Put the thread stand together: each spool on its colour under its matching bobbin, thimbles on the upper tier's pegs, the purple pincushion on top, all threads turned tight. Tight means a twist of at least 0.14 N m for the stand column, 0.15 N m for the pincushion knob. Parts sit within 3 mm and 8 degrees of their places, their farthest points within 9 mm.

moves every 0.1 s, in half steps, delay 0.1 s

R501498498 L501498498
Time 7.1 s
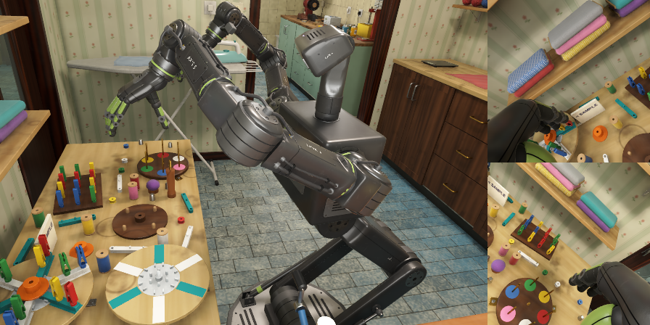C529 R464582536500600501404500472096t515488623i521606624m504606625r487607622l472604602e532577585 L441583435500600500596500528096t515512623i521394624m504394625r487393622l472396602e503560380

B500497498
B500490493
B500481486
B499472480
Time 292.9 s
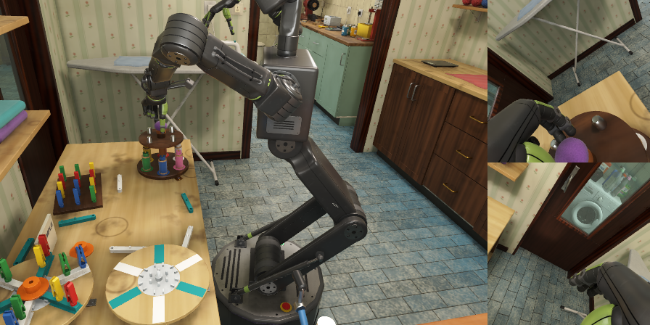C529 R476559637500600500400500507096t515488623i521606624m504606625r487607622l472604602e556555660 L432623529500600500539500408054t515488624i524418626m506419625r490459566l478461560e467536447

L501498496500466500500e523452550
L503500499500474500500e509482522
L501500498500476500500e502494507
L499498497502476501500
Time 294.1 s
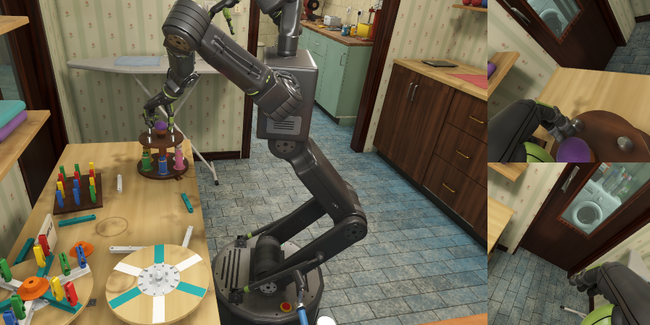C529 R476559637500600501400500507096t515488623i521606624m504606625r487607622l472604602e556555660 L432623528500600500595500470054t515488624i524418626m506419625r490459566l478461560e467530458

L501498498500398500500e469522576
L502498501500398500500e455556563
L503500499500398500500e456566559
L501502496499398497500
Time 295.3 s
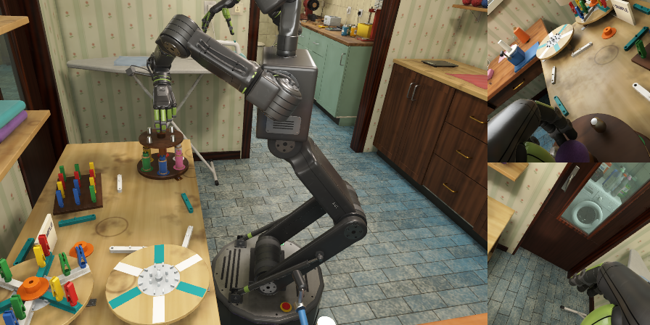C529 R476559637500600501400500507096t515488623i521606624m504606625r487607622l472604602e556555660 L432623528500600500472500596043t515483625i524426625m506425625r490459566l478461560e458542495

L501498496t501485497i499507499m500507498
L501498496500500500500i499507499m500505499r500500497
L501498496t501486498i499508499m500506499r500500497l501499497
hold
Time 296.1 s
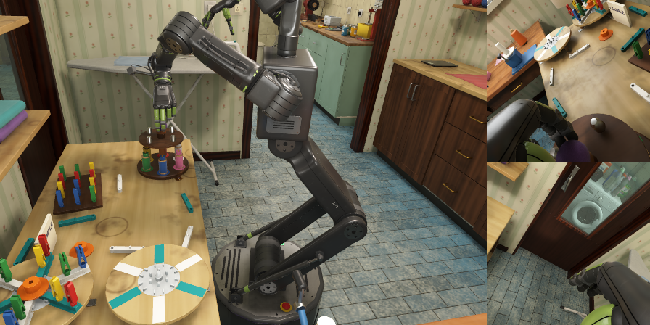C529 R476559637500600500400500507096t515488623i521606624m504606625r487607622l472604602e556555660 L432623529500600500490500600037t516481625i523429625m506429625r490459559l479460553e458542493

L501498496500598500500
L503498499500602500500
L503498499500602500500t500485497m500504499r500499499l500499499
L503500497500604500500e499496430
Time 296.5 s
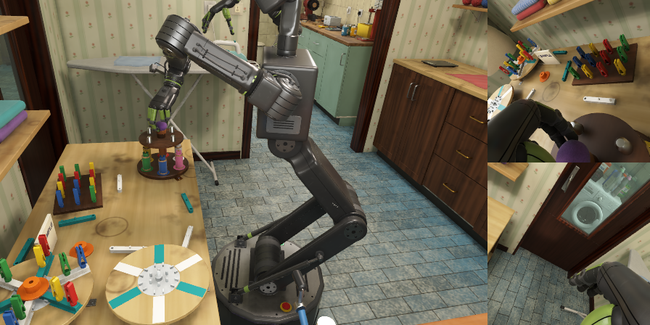C529 R476559637500600500400500507096t515488623i521606624m504606625r487607622l472604602e556555660 L432623529500600500553500585037t516481625i524429625m506429625r490458557l479460552e457541485

L503500497500604500500e496510414
L503498497500602500500
L503498497501602498500t499486497r499499499l500499499
L503500497501604498500e517510402
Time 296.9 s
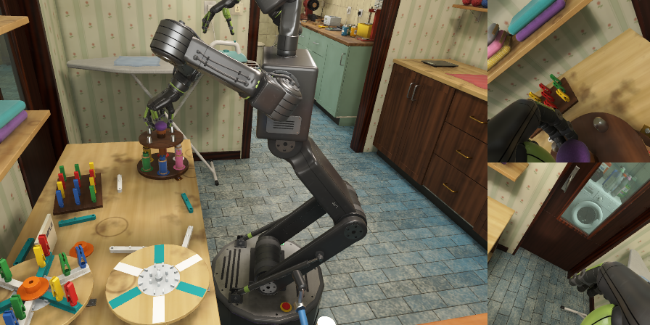C529 R476559637500600500400500507096t515488623i521606624m504606625r487607622l472604602e556555660 L432623529500600500599500513037t516480624i524428626m506428625r490457556l478459551e458542462

L503500497500604500500
L504498495500604500500e527518412
L504498495501592498500
L504500495503576499500
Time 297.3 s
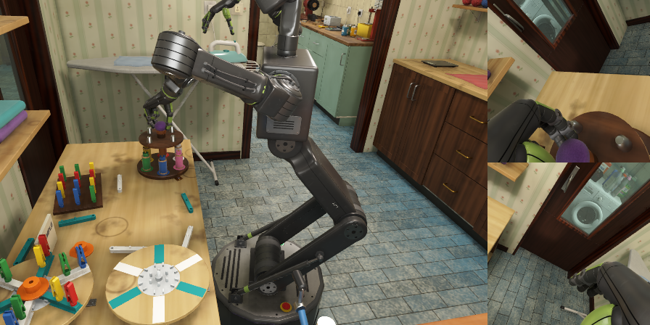C529 R476559637500600500400500507096t515488623i521606624m504606625r487607622l472604602e556555660 L432623529500600499581499442037t516479624i524427626m506427625r490457556l478458551e463546444

L503500497503566499500t498488498i499510498m500507498
L503500497500562500500
L501498496500562500500
L501498496503560499500
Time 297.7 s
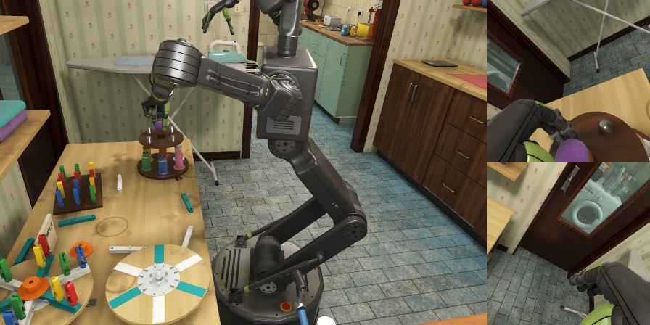C529 R476559637500600500400500507096t515488623i521606624m504606625r487607622l472604602e556555660 L432623529500600499545499411037t514479624i524428626m506427625r490457556l478458551e464550439

L501498496503560499500
L501498496500568500500t501488498i499509498
L501498496500576500500
L501498498501582498500
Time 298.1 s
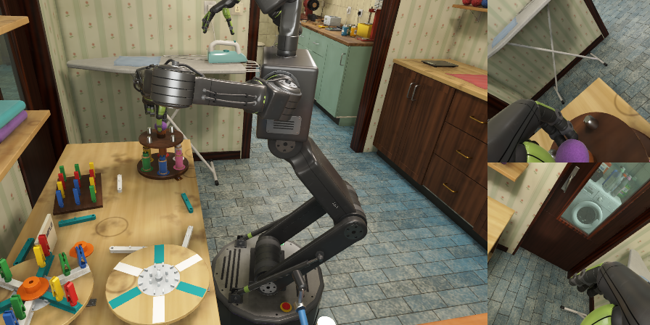C529 R476559637500600500400500507096t515488623i521606624m504606625r487607622l472604602e556555660 L432623529499600499503499400037t514479624i524428626m506427625r490457556l478458551e461560437

L501498498501592498500e464544553
L503498497501600498500
L503498499500602500500e465520583
L503498499500602500500t502487498
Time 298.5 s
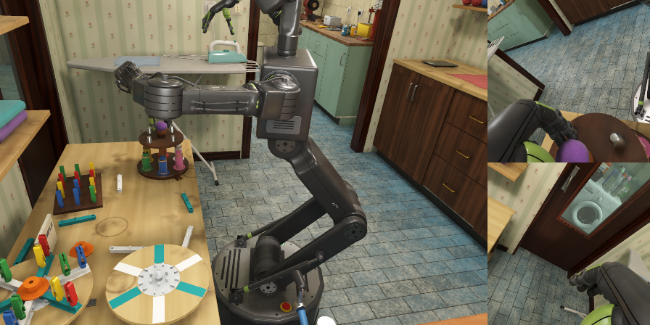C529 R476559637500600500400500507096t515488623i521606624m504606625r487607622l472604602e555555660 L432623528500600500430500429037t514480624i524428625m506427625r490457556l478458551e452571452

L503498497500604500500e475502597
L503498497500604500500
L503498499498602499500
L503498499498602499500e496486585
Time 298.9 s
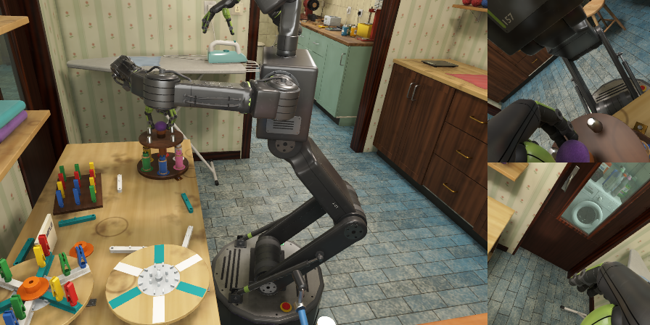C529 R476559637500600501400500507096t515488623i521606624m504606625r487607622l472604602e556555660 L432623529500600500400500500037t515480625i524428625m506428625r490457556l478458551e448572472

L503498497500602500500e504454573
L501496496499594502500t500492499i499505499m500503499e507452558
L501496496499574502500t500499500i500501500m500501500
L501498496500548500500t500502500i500498500m500498500
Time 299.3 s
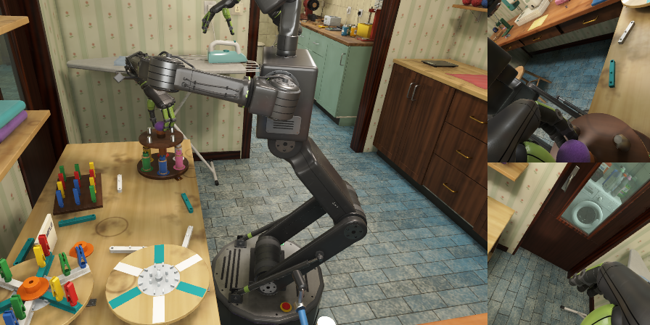C529 R476559637500600500400500507096t515488623i521606624m504606625r487607622l472604602e556555660 L432623529500600500422500563038t516481625i524428625m506428625r490457556l478458551e449565483

L501498496500522500500t500504500i500496500m500496500
L501498498500506500500t499507500i500491500m500491500r500501501l500501501
Lt499507500r500501502
L503498499t500504500r500502506l500501504
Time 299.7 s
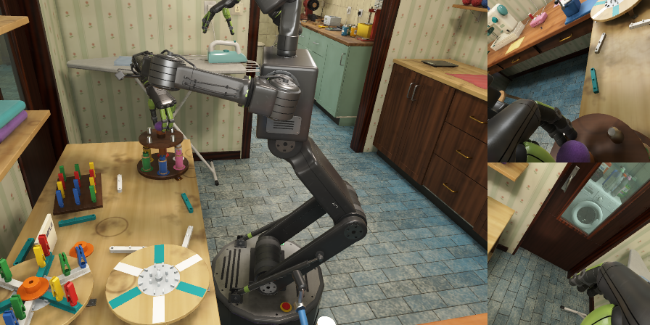C529 R476559637500600501400500507096t515488623i521606624m504606625r487607622l472604602e556555660 L432623528500600500429500571049t515486625i524422626m506422625r490458556l478459551e449564484

Lt500500499r500501504l501501503
Lt500499500r501503504l501501506
Lr500501505
L503498499l501501504
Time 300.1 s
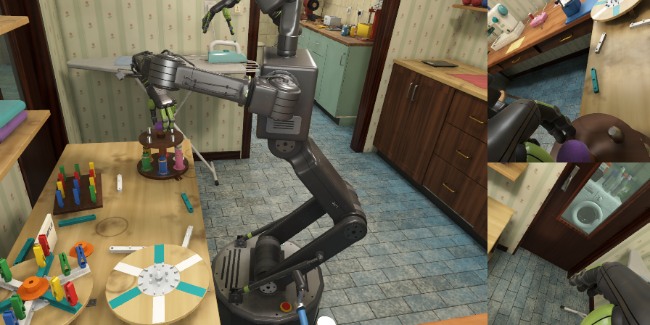C529 R476559637500600500400500507096t515488623i521606624m504606625r487607622l472604602e556555660 L432623529500600500429500571054t515488625i524419626m506419625r490461562l478460557e449565484

Ll500500502
hold
Lr500500501l500500501
hold
L503500497500486500500
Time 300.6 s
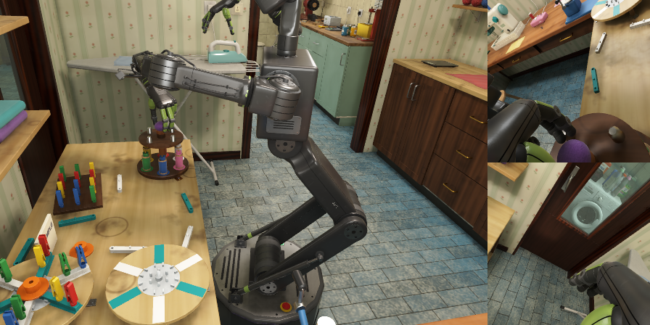C529 R476559637500600500400500507096t515488623i521606624m504606625r487607622l472604602e556555660 L432623529500600500429500571054t515488625i524419626m506419625r490460566l478461559e449565484

L501500496500468500500e499500496
L501500496500442500500
L501498496500414500500e496510463
L501498498500400500500
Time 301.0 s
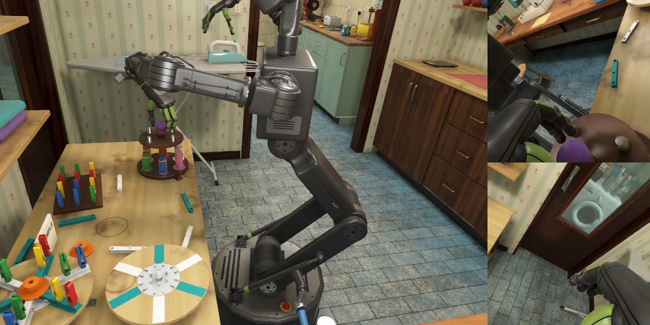C529 R476559637500600500400500507096t515488623i521606624m504606625r487607622l472604602e556555660 L433623529500600500410500543054t515488625i524419626m506419625r490460566l478461560e449565482

L501498498500398500500e503500431
L503498497502398501500
L503498497502398501500e515490410
L503498497500396500500
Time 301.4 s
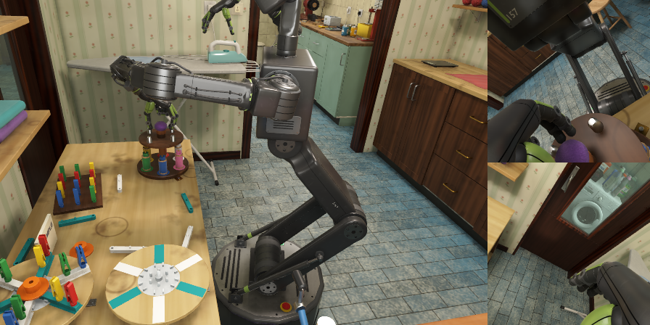C529 R476559637500600500400500507096t515488623i521606624m504606625r487607622l472604602e556555660 L432623528500600500409500457054t515488625i524419626m506419625r490460566l478461560e450565462

L503498499500396500500e529478411
L503498499501398503500
L501498496501398503500e541458425
L501498496502402501500
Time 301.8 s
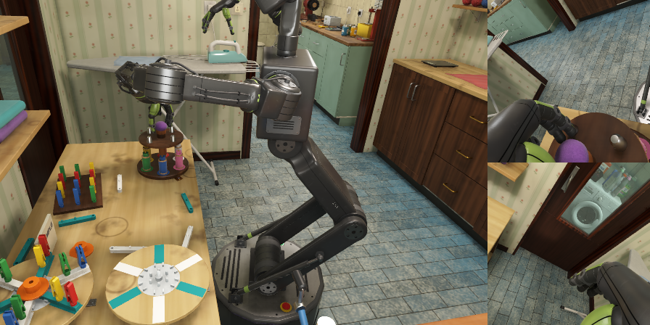C529 R476559637500600500400500507096t515488623i521606624m504606625r487607622l472604602e556555660 L432623528500600499458499409054t515488625i524419626m506419625r490460566l478461560e455561448

L503498499502408501500e538426475
L503498499502424501500
L503496499502448501500
L503498499500464500500
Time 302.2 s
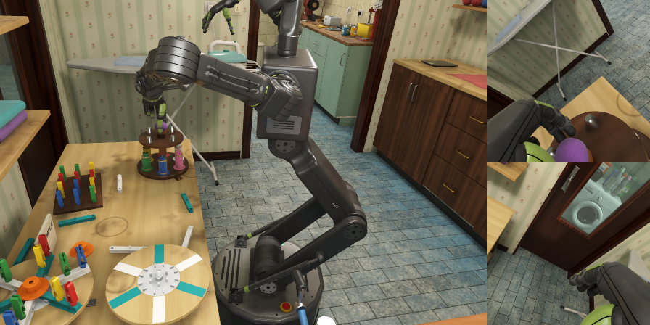C529 R476559637500600500400500507096t515488623i521606624m504606625r487607622l472604602e555555660 L432623529500600500522500403054t515488625i524419626m506419625r490460566l478461560e464543443

L501498498500470500500
L499498496499470502500
L501500496499470502500
L501498498500470500500e525440562
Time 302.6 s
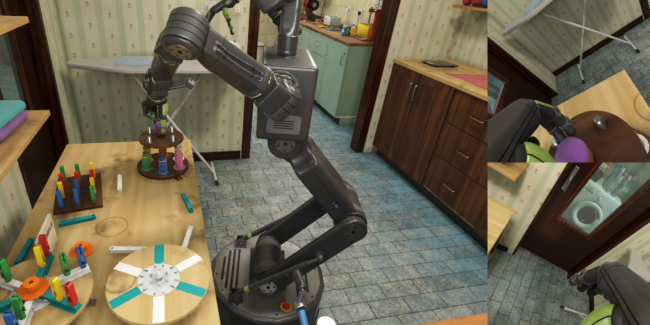C529 R476559637500600501400500507096t515488623i521606624m504606625r487607622l472604602e555555660 L432623528500600500542500409054t515488625i524419626m506419625r490460566l478461560e468533449

L501498498500472500500e517464542
L501498496500474500500e509482522
L501498496501474498500
L501498498500474500500
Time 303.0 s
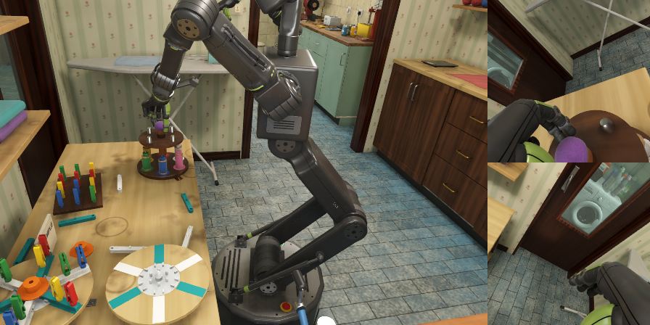C529 R476559637500600501400500507096t515488623i521606624m504606625r487607622l472604602e555555660 L433623528500600500561500421054t515488625i524419626m506419625r490460566l478461560e472524459

L500498500500476500500
L498498499500476500500
L500498500500476500500
L501498498500474500500
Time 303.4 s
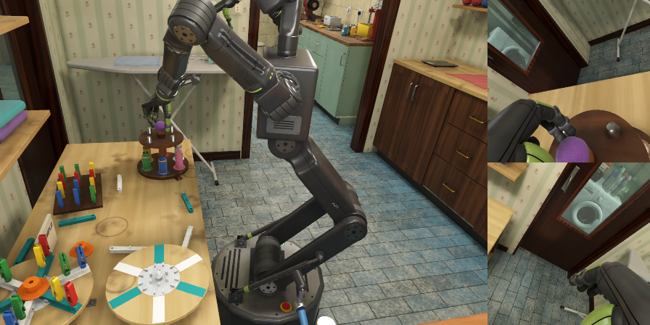C529 R476559637500600501400500507096t515488623i521606624m504606625r487607622l472604602e555555660 L432623529500600500575500434054t515488625i524419626m506419625r490460566l478461560e470527456

L501500498500466500500t500492500i500508500m500508500
L501500498501436503500t500498500i500501500m500501500
L503498499501416503500i500502500m500501500e467532527
L502498501500426500500t500495500i500506500m500505500e467532529
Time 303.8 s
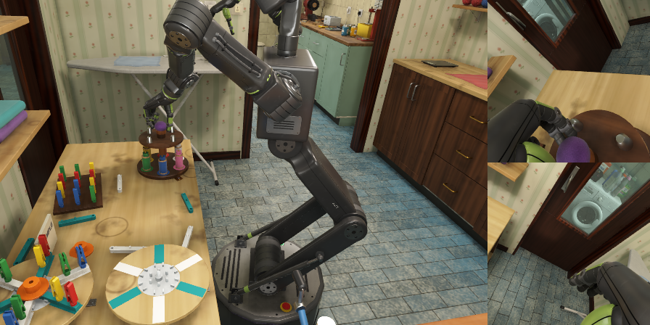C529 R476559637500600501400500507096t515488623i521606624m504606625r487607622l472604602e555555660 L432623528500600500594500465047t515484625i524422626m506422625r490460566l478461560e468529458

L501500498500448500500t500496500i500506500m500505500
L501498498500474500500t500495500i500506500m500505500
L503498497500498500500i499502500
L501498496500520500500t500494499i499504499m500503499r500500499l501500499
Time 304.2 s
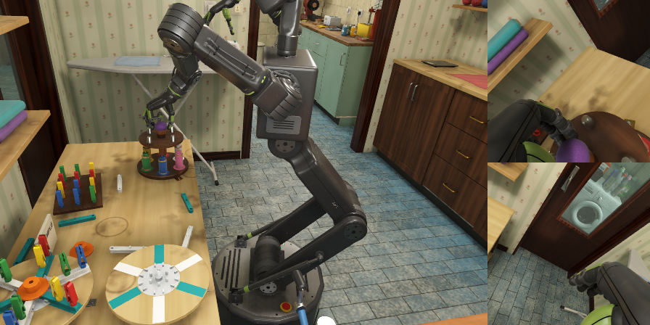C529 R476559637500600500400500507096t515488623i521606624m504606625r487607622l472604602e555555660 L432623529500600500600500496040t515481625i524426626m506426625r490460566l478461560e463533463

L501500496500542500500t501489497i499507498m500505498r500500497l501500497
L503500497500570500500t501485497i499509498m500507498e512510441
L503498497500588500500r500500497
L501496496500578500500i499509499r500500497l501500497
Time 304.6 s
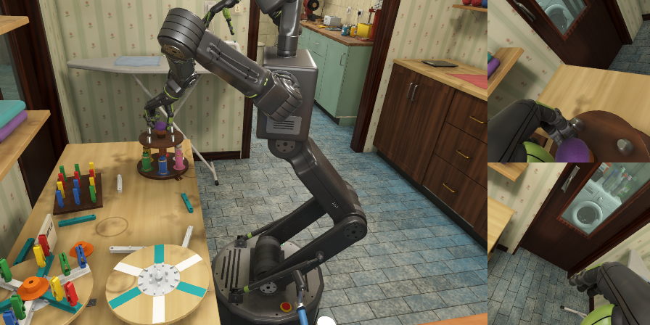C529 R476559637500600500400500507096t515488623i521606624m504606625r487607622l472604602e555555660 L432623529500600500587500450037t516478624i524426625m506427625r490460563l479461557e465535452

L503498497501558498500m500507498
L503498499501548498500i499510498r500500497
L503496499500548500500t499488497r500499497l500500498
L503496499502548501500e494526475
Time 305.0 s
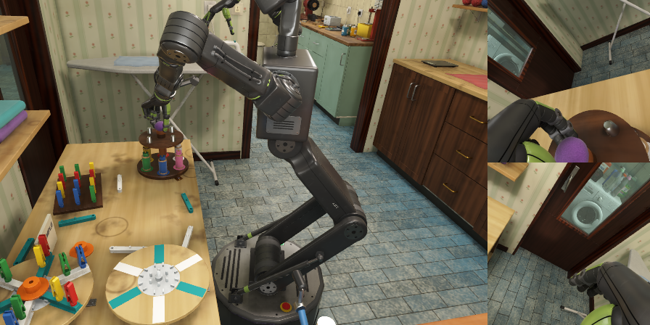C529 R476559637500600500400500507096t515488623i521606624m504606625r487607622l472604602e555555660 L432623528501600499563499422036t515478624i524427626m506427625r490461560l479461554e467535448

L503496499502548501500t500490498i499509498r500499498l500499498e482568454
L503496499502550501500t502491499i499507499m500506499r500499498e480588448
L503494499502550501500t502492499i499506499m500505499e480594461
L503494499500554500500r500499499l500499499
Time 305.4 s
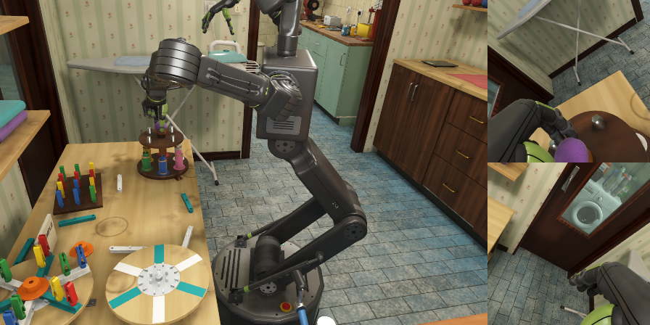C529 R476559637500600501400500507096t515488623i521606624m504606625r487607622l472604602e555555660 L432623528500600500527500404037t514479624i524427626m506427625r490459557l479460552e463552438

L503496499502566501500
L504496499502578501500r499499499
L503496499502590501500
L503496499500602500500
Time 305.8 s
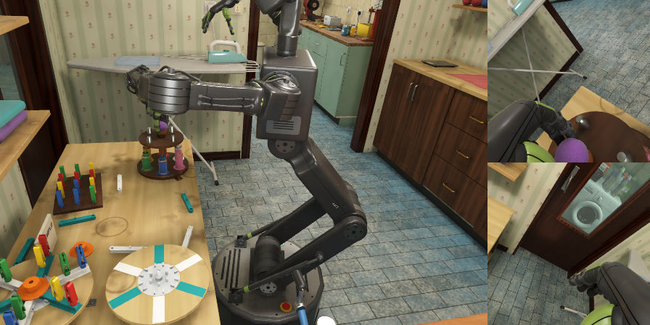C529 R476559637500600500400500507096t515488623i521606624m504606625r487607622l472604602e555556660 L432623528500600499470499405037t514479624i524427626m506427625r490458557l478459552e457567442

L504494499500608500500t502489498i499507499m500506499r500498499l500499499e463526580
L505494498500608500500t501490499m500505499
L505496498500608500500t501488498e472508598
L503496497500610500500t500486497i500507498m501505498
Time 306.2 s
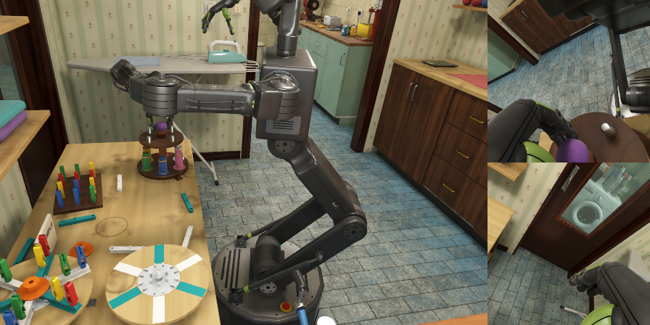C529 R476559637500600501400500507096t515488623i521606624m504606625r487607622l472604602e556555660 L432623529500600500415500448037t516480625i523428626m505428625r490457556l478458551e451572456

L503496497500598500500t499493499i500503499m500502499e489492587
L503496497498572499500t498500500i500499500m500499500
L503496499497544501500t495502500i500497501m500497501
L501498498497520503500t496503499i500495500m500495500
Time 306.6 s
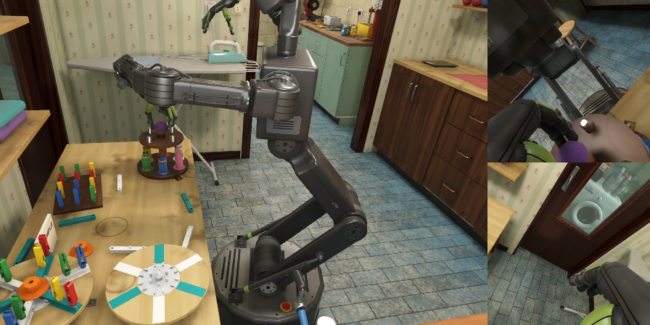C529 R476559637500600501400500507096t515488623i521606624m504606625r487607622l472604602e555555660 L432623528501600501400501509040t519482625i524428625m505428625r490457556l478458551e448571473

Lt497506499i500491500m500491500r500502502l500501502
L501500496499500502500t498507500r500501503l501502503
Lt499504500r500502507l501502506
Lt500501500m501499500r500500505l500501503
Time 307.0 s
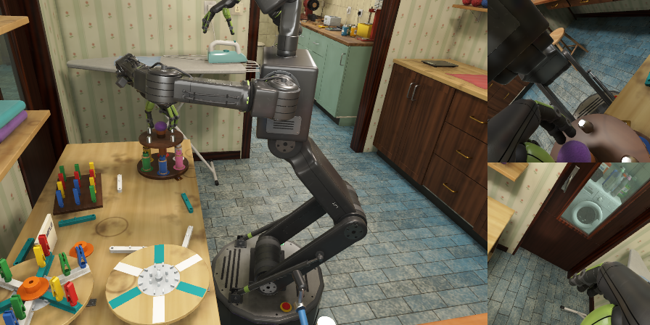C529 R476559637500600500400500507096t515488623i521606624m504606625r487607622l472604602e556555660 L433623529500600500401500514056t515489624i524419626m506419625r490458559l478460554e448571475

Lt500498500r500501502
Lr500500502l500500502
Lt500494500i500505500m500505500r500501504l501501504
hold
Li500505500m500505500
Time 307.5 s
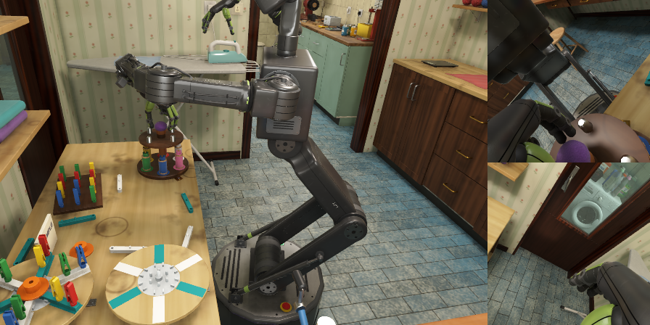C529 R476559637500600500400500507096t515488623i521606624m504606625r487607622l472604602e556555660 L432623529500600500401500513047t515484624i524422626m506422625r490459565l479461559e448571475

Lt500496500i500506500m500505500
Lt500496500i500506500m500505500
Lt500501500i500506500m500505500
L503498499i500506500m500505500
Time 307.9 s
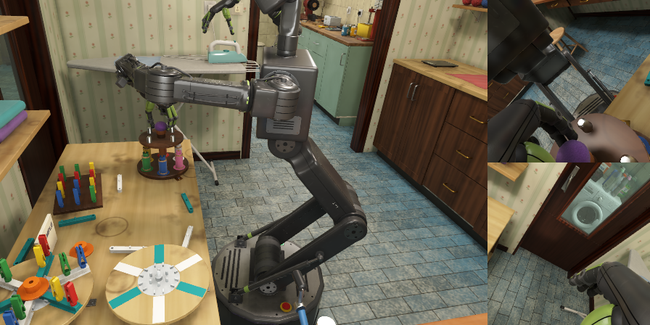C529 R476559637500600500400500507096t515488623i521606624m504606625r487607622l472604602e556555660 L432623529500600500401500513040t515483625i524427626m506427625r490459566l479461559e448571475

Lt501494499i500504499m500503499
Lt502478496i499510498m500509497r500500498l500499498
Lt503464490i498516495m499515494r500500497l501500497
L501498498500510500500t504461487i498519494m499517493
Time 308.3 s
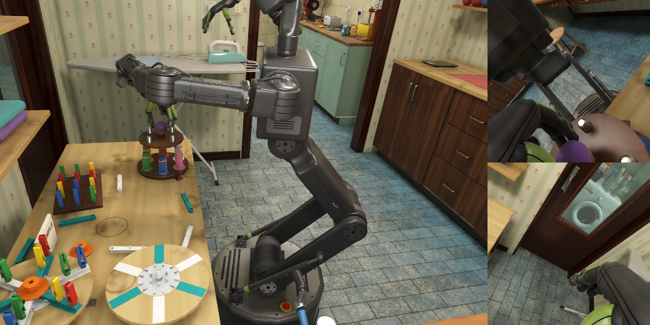C529 R476559637500600500400500507096t515488623i521606624m504606625r487607622l472604602e555555660 L432623529500600500401500513037t515482624i524430626m507429625r490459565l479461558e448571475

L503496499500526500500t504462487i497521494m499519493r500500497l501499497
L503496499500544500500r500500497l501500498e501480534
L503498497500564500500t501462487i497522493l500500498e504462542
L501498496500564500500r500500497l500500498e508460539
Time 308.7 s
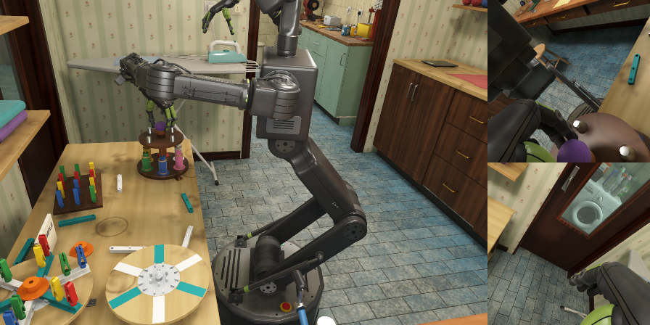C529 R476559637500600500400500507096t515488623i521606624m504606625r487607622l472604602e555555660 L432623529500600500410500544035t520480624i523429626m505431625r490460561l479461555e449567481

L501498496500548500500t497462487l500500498
L501498496500528500500
L499498496t494462486r500499498l500499498
hold
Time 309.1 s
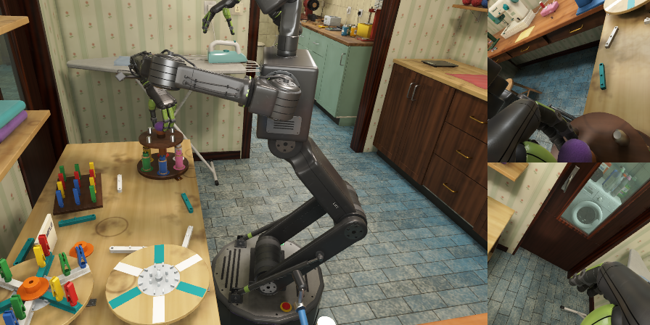C529 R476559637500600500400500507096t515488623i521606624m504606625r487607622l472604602e556555660 L433623529500600501423499564035t522480624i523429626m505431625r490460559l479460553e449564484

Lt492462486m501516493r500499498
hold
Lt495480495i500512497m501509497
Lt501500500i499500500m500501500r500500501
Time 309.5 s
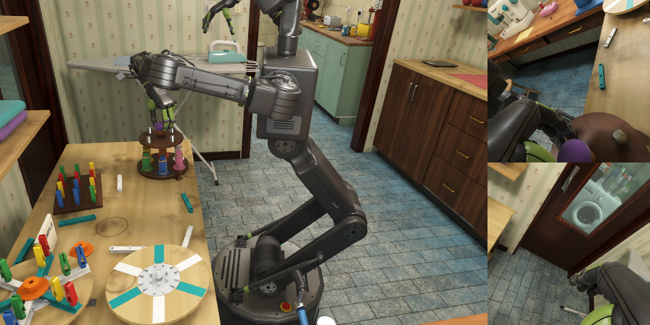C529 R476559637500600500400500507096t515488623i521606624m504606625r487607622l472604602e556555660 L433623529500600501423499564035t520480624i523429626m505431625r490459557l478459552e449564484

Lt501502500i500498500m499498500
Lt500504500i499496500m499496500
Lt498508500i500490500m500489500r500500502l500501502
Lt496508500m501488500r500502503l501502503
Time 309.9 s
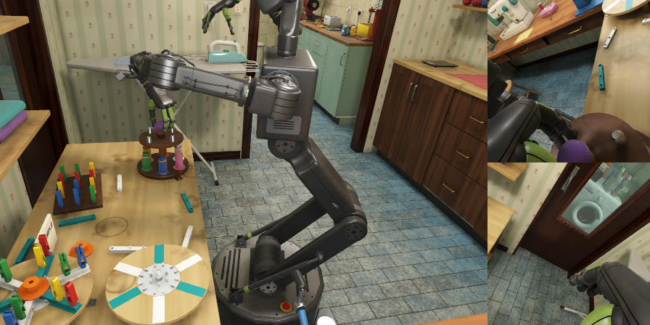C529 R476559637500600500400500507096t515488623i521606624m504606625r487607622l472604602e556555660 L432623529500600500423500564045t521485625i522424626m504426625r490459558l478460552e449564484

L503498499t495504500i501494500m502492500r500501506l500501505
Lm501498500
Lt497499500i501501500l500500502
Lm500501500r500500502l500500502
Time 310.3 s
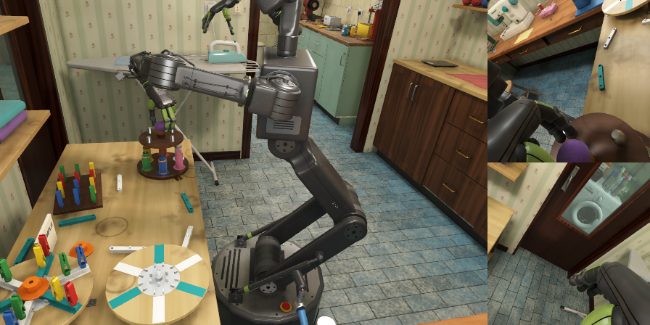C529 R476559637500600500400500507096t515488623i521606624m504606625r487607622l472604602e556555660 L432623529500600500423500564056t516489625i523418626m506418625r491460563l478461557e449564484

Lt499499500r500500502
hold
Ll501500502
L501492498500496500500
L501480498500490500500
L503464497500482500500
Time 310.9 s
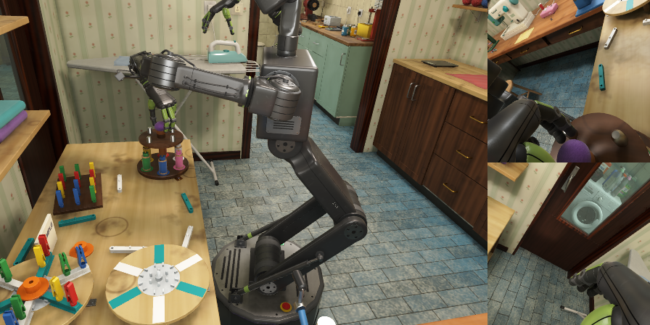C529 R476559637500600500400500507096t515488623i521606624m504606625r487607622l472604602e556555660 L432623529500600500422500563054t515488625i524419626m506419625r491460566l479461559e449564484

L503450497500474500500e505474493
L503444491500468500500t500512500i500488500m500488500e507464486
L503446478500466500500i500487500m500487500e506468470
L507458467500466500500t500511500i500489499e506478453
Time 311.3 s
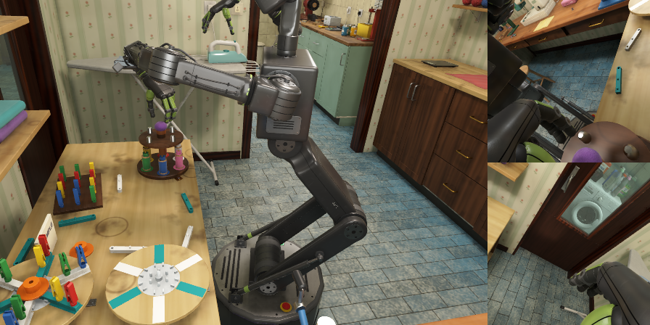C529 R476559637500600500400500507096t515488623i521606624m504606625r487607622l472604602e555555660 L433613528500600500412500548058t515490625i524417626m506417626r491460566l479461560e450559482

L508472458500464500500e507484443
L510480448500464500500
L510484440500464500500
L512484436500464500500
